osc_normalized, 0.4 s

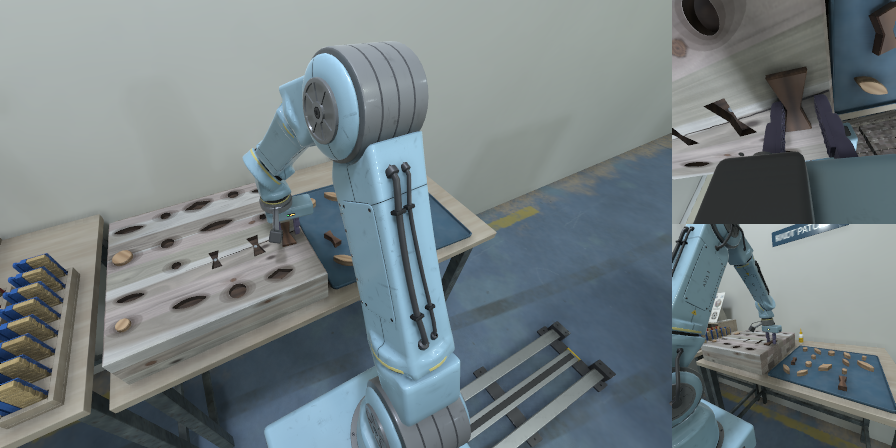R 509 42 113, 1 0 -100, -14 -99 0, 31. Base. Camera 13 148 630, 63 -32 -71, -45 -89 0

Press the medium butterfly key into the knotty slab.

[-0.002, 0.010, 0.002, 0.000, 0.000, 0.000, 0.14, 0.000, 0.000, 0.000]
